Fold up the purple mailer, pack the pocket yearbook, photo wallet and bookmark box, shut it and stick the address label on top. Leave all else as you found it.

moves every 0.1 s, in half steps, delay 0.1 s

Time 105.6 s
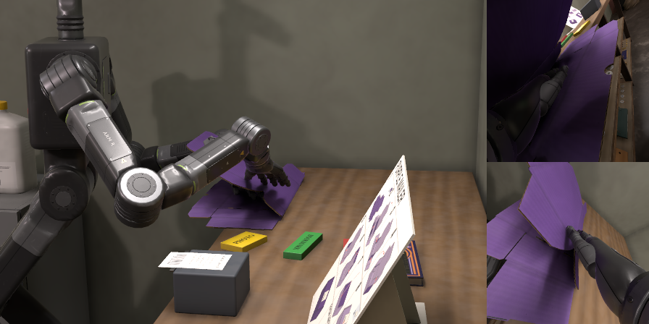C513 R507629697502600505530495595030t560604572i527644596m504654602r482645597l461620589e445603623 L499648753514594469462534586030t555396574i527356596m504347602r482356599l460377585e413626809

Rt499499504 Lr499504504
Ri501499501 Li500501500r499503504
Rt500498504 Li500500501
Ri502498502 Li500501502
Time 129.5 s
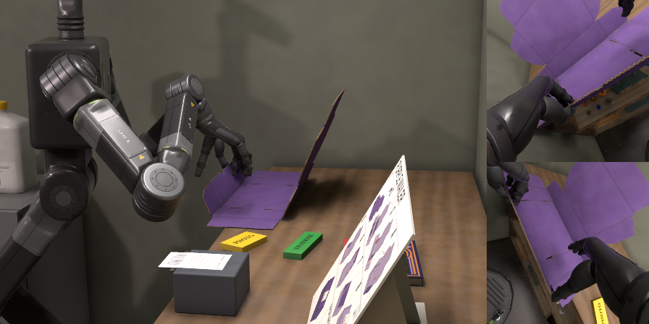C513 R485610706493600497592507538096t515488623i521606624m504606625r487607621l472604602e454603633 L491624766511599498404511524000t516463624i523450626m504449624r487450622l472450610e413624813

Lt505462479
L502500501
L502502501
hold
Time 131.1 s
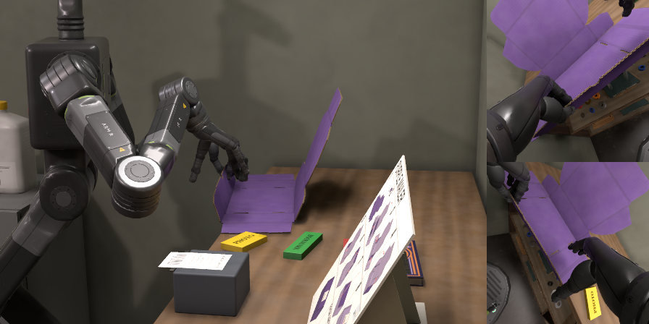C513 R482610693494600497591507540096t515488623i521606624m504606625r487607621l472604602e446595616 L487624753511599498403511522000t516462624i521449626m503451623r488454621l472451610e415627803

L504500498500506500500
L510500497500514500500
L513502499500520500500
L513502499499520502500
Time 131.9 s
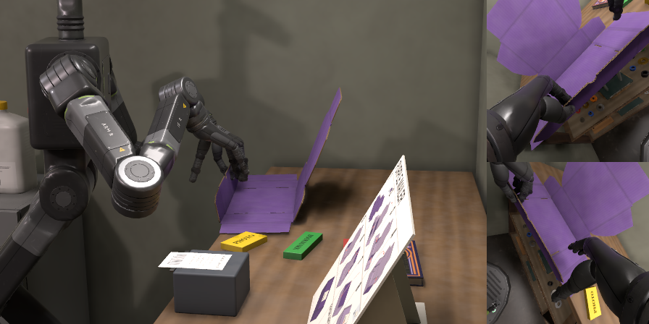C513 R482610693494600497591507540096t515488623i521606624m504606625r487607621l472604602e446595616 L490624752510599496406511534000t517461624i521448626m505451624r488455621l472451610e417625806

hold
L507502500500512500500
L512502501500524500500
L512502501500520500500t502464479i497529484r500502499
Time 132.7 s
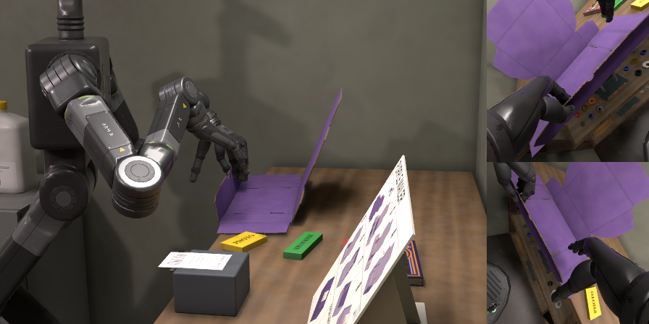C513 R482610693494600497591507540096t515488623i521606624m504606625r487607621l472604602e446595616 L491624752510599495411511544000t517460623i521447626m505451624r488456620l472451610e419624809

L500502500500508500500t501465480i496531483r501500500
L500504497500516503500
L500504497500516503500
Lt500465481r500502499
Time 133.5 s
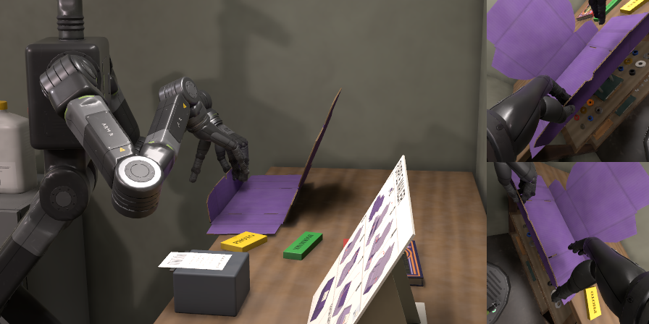C513 R482610693494600497591507540096t515488623i521606624m504606625r487607621l472604602e446595616 L491624752509599494415511551000t517461623i522447626m505451624r488456620l472451610e420623811

Lt499490496i499508497m500501499r500501500
Lt500501500i500499500m500499500r500499500l500499500
Lt500501500i500499500m500499500r500498500l500498500
Lt500501500i500498500m500498500r500497500l500497500
Lt500501500i500498500m500497500r500497500l500497500
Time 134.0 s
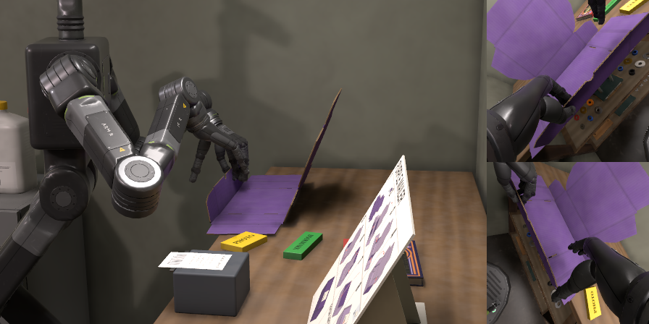C513 R482610693494600497591507540096t515488623i521606624m504606625r487607621l472604602e446595616 L491624752509599494415511551000t517463624i522446627m505450624r488456620l472450610e420623811

Lt499505500i500491501m500493501r500492501l500493500
Lt498512500i500486499m500487502r499483502l500485500
Lt498519500i500485499m499482502r500480502l500482500
Lt498518500i500484498m499484500r500480501l500484500
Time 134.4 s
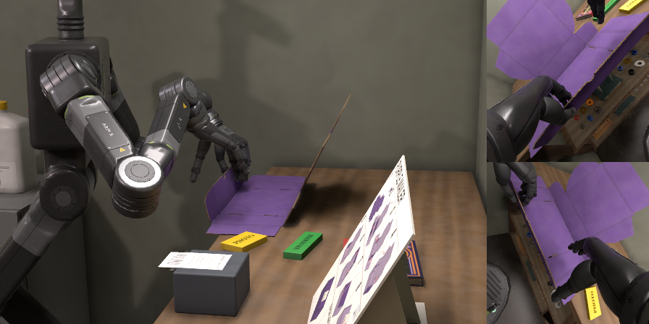C513 R482610693494600497591507540096t515488623i521606624m504606625r487607621l472604602e446595616 L491625752509599495415511551012t517468624i521438627m505443624r488447621l472442610e419623811

Lt499517500i500484499m499482500r500482500l500484500
Lt500516500i500483499m500482500r500480500l499479499
Lt500517500i499483500m500480500r500483501l500480498
Lt500518500i499485500m500480500r500478500l501482495
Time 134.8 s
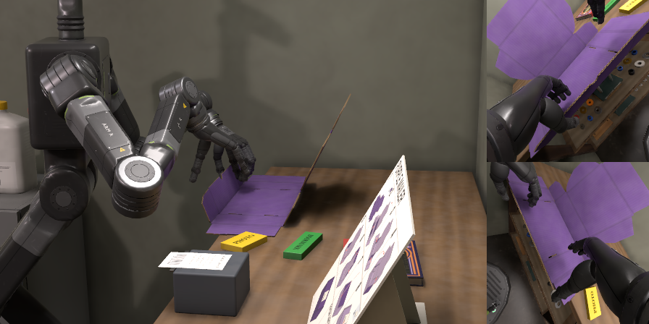C513 R482610693494600497591507540096t515488623i521606624m504606625r487607621l472604602e446595616 L491625752509599495415511551055t515490624i522418625m504421625r487422622l472419610e419623811

Lt500517499i500486501m500480500r500479499l501487494
Li500489500m500485500r500485499l500489495
Lr500491499l500493497
Li500496499r500496500l499495497
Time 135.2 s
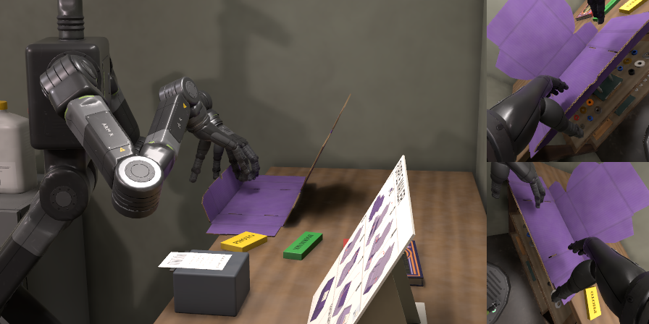C513 R482610693494600497591507540096t515488623i521606624m504606625r487607621l472604602e446595616 L491625752509599495415511551096t515511623i521398625m504397626r487397622l473401605e419623811

Li500497499l500498499
hold
L499494502
L498464503
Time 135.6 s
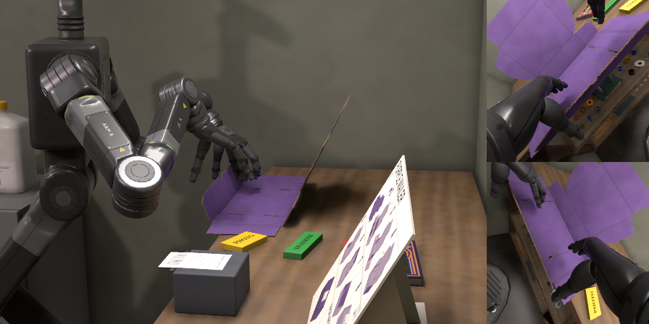C513 R482610693494600497591507540096t515488623i521606624m504606625r487607621l472604602e446595616 L491625752509599494415511551096t515512623i521395624m504394625r487393622l472397603e419623811

L498434506500502500500
L503434517502508504500
L509456531507516508500
L517482547511526513500
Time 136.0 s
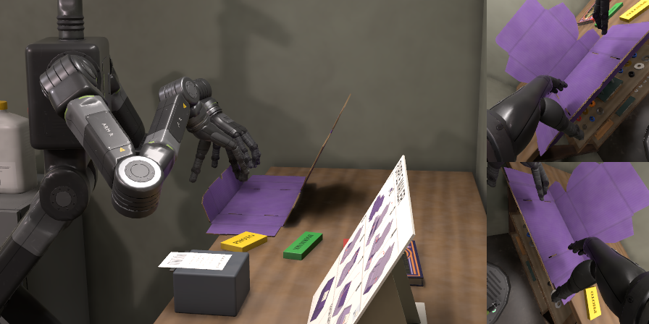C513 R482610693494600497591507540096t515488623i521606624m504606625r487607621l472604602e446595616 L491615753509599495416510553096t515512623i521394624m504394625r487393622l472396602e426620811

L522496558511532515500
L526504563511534515500
L524506559511532513500
L516504539507520508500
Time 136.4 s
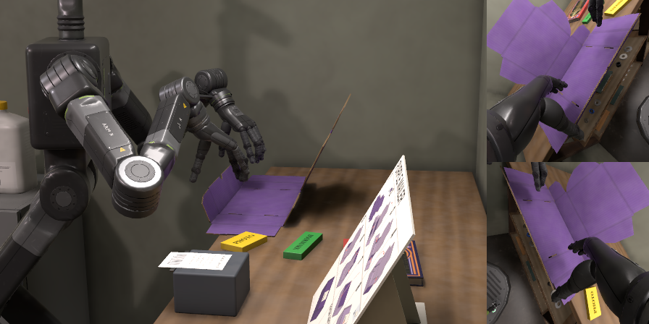C513 R482610693494600497591507540096t515488623i521606624m504606625r487607621l472604602e446595616 L495614764499600501427498569096t515512623i521394624m504394625r487393622l472396602e433613819

hold
hold
L497498500500500500500
hold
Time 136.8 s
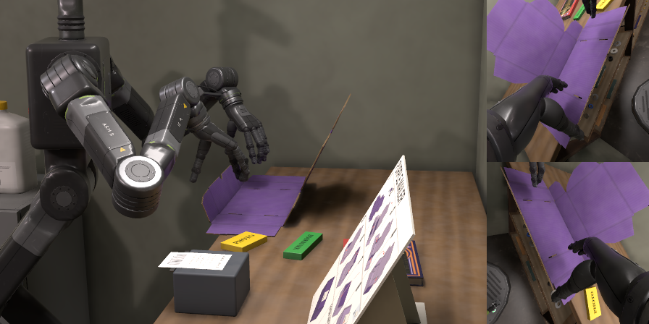C513 R482610693494600497591507540096t515488623i521606624m504606625r487607621l472604602e446595616 L497614769496600505434494575096t515512623i521394624m504394625r487393622l472396602e435610821

hold
R526492529501484498500
R554484554504470495500
R573480573504460495500
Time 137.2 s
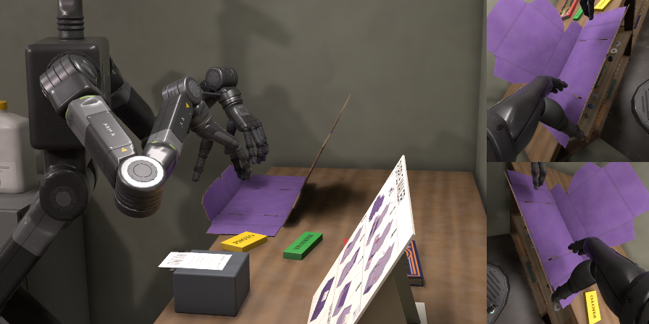C513 R485610696495600497589506546096t515488623i521606624m504606625r487607621l472604602e447596617 L497614769496600505434494575096t515512623i521394624m504394625r487393622l472396602e434610821

R573482573504460495500
R573482573505458494500
R565482567505462494500
R543486543504476495500
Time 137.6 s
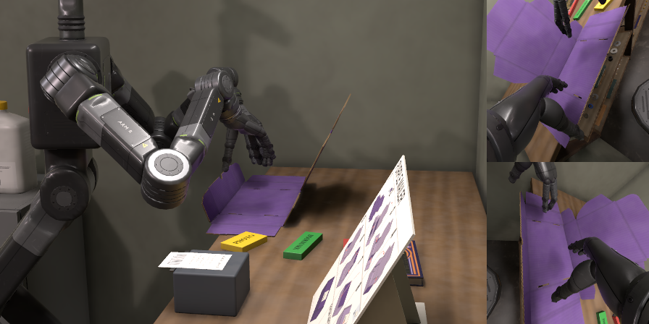C513 R500606711498600498573502568096t515488623i521606624m504606625r487607621l472604602e458595628 L497614769496600505434494575096t515512623i521394624m504394625r487393622l472396602e434610821

R516492519502490497500
R502496501
hold
hold
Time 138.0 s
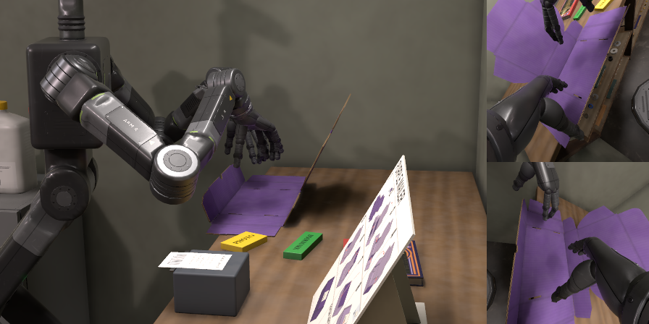C513 R504605715500600499568500574096t515488623i521606624m504606625r487607621l472604602e462594633 L497614769496600505434494575096t515512623i521394624m504394625r487393622l472396602e434610821

hold
B500499499
B496495489
B489486472
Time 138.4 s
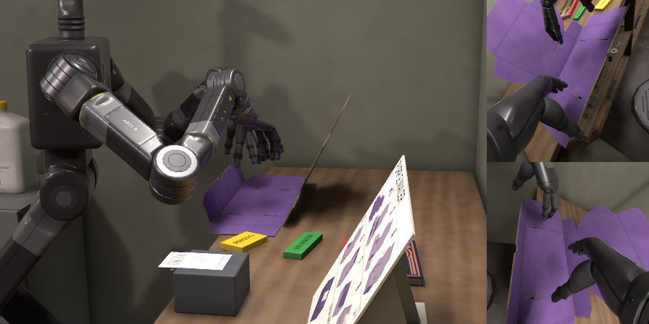C513 R504605714500600500568500573096t515488623i521606624m504606625r487607621l472604602e462594633 L497614769496600505434494575096t515512623i521394624m504394625r487393622l472396602e435610821

B481477455
B477471443
B476471441
B479474448
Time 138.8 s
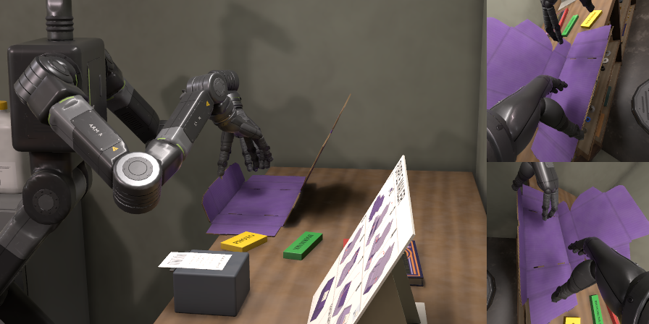C513 R494605689500600500577500563096t515488623i521606624m504606625r487607621l472604602e445594617 L494614744496600505445494583096t515512623i521394624m504394625r487393622l472396602e439611808

B485481462
B493492482
hold
hold
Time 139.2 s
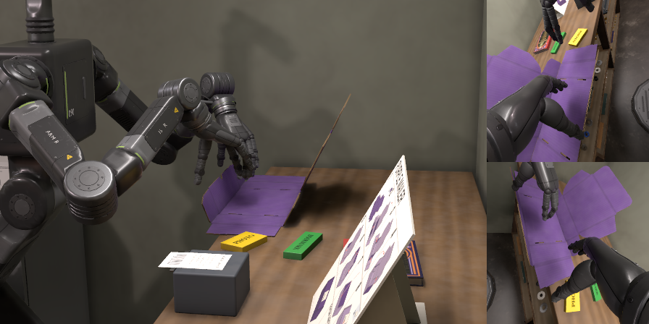C513 R485605673500600500583500556096t515488623i521606624m504606625r487607621l472604602e427594604 L490614728497600506453493588096t515512623i521394624m504394625r487393622l472396602e442610794

hold
hold
hold
hold
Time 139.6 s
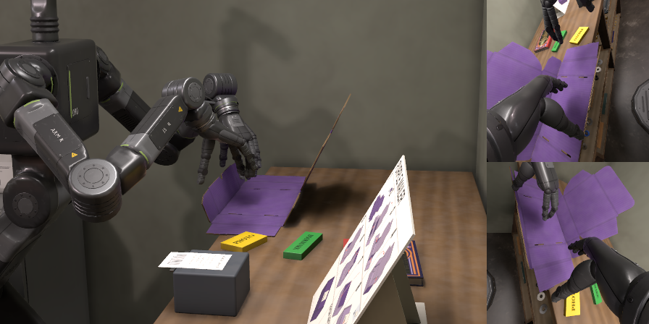C513 R486605675500600500583500556096t515488623i521606624m504606625r487607621l472604602e427594604 L491614729497600505452494588096t515512623i521394624m504394625r487393622l472396602e442610794

hold
hold
R520506537500488500500 L505498538500494500500
R541512569500476500500 L509498576500488500500
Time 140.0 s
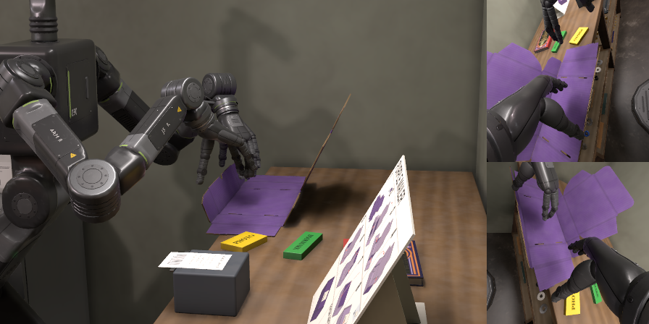C513 R486605675500600500582500557096t515488623i521606624m504606625r487607621l472604602e427594604 L491614729497600505452494588096t515512623i521394624m504394625r487393622l472396602e442610794

R553518593500466500500 L515498602500482500500
R555516594500466500500 L515500602500482500500
R553518593500468500500 L514498599500484500500
R552516592501468498500 L513498598502484501500e463488547
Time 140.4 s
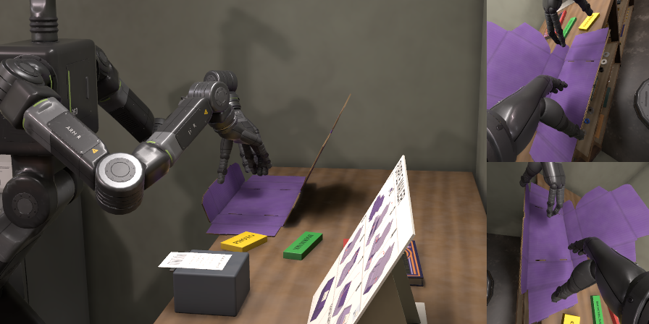C513 R497609692499600500568501573096t515488623i521606624m504606625r487607621l472604602e437594616 L494614748496600505443494582096t515512623i521394624m504394625r487393622l472396602e436609805

R551518589501468498500 L513496598502482501500
R552520588501468498500 L510498591503484500500
R543532576501472498500 L506498559501490498500
R534546559501478498500
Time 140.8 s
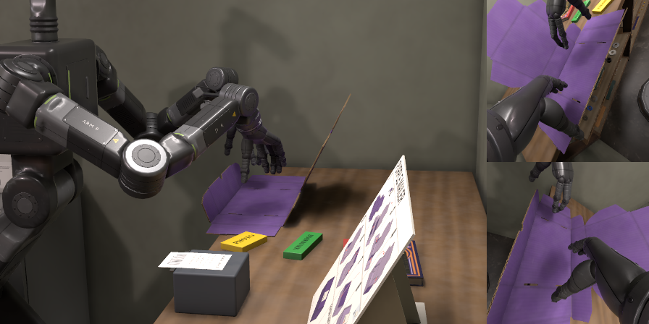C513 R508613710499600499551501586096t515488623i521606624m504606625r487607621l472604602e447590633 L497614767495600505434493575096t515512623i521394624m504394625r487393622l472396602e429606814

R518572533501488498500 L500496500
R507590510
R498588499
R497570498
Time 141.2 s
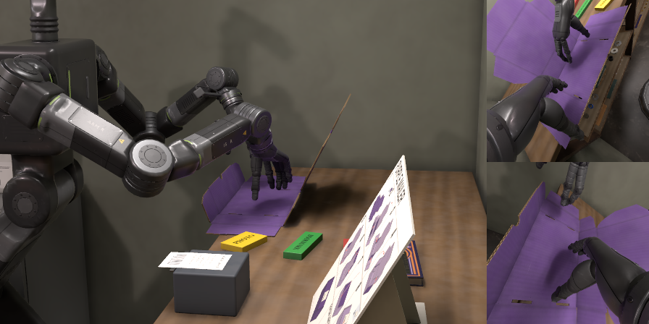C513 R511628716499600499544501590096t515488623i521606624m504606625r487607621l472604602e448592642 L497614768496600505434493575096t515512623i521394624m504394625r487393622l472396602e428605816

R498538499
R497516498
R496514495
Rm500501501
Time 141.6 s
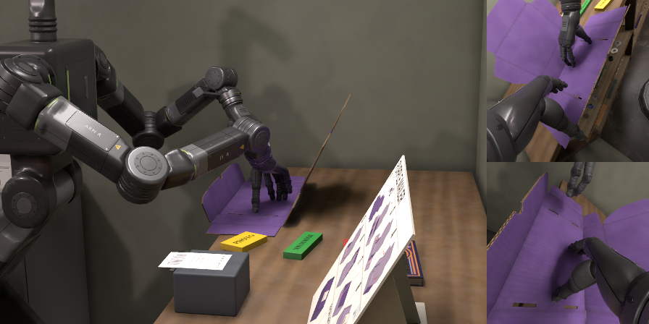C513 R511633716501600501545498590096t515488623i521606624m504606624r487607621l472604602e445596642 L497614768496600505434493575096t515512623i521394624m504394625r487393622l472396602e428605816

Rm501501502
L502508501500494500500
Rm500502502 L503526502497482498500
L506542505496474495500
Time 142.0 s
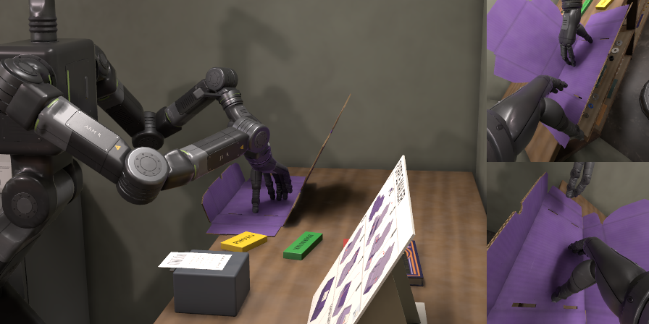C513 R511633716502600502545498589096t515488623i521606624m504605625r487607621l472604602e445596642 L497615769496600505432494573096t515512623i521394624m504394625r487393622l472396602e427605816

L508548503496470495500
Rm500503501 L509548504496470495500
L509548504496468495500
L523538502496470495500
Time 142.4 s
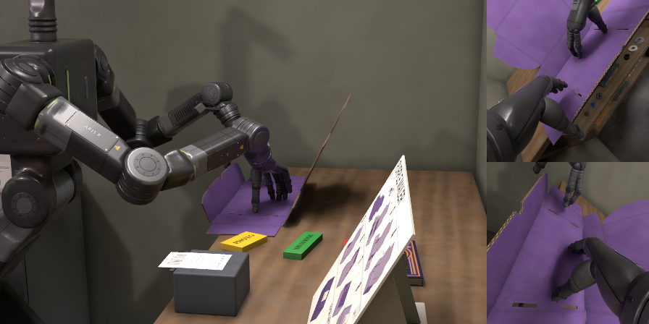C513 R511633716502600502545497589096t515488623i521606624m504605626r487607621l472604602e445597642 L499625770498600501418498558096t515512623i521394624m504394625r487393622l472396602e420610814

Rm500503500 L546522494500474497500
L563506484501476498500
Rm501504500 L563498474501478498500e553510454
L553494464500480500500
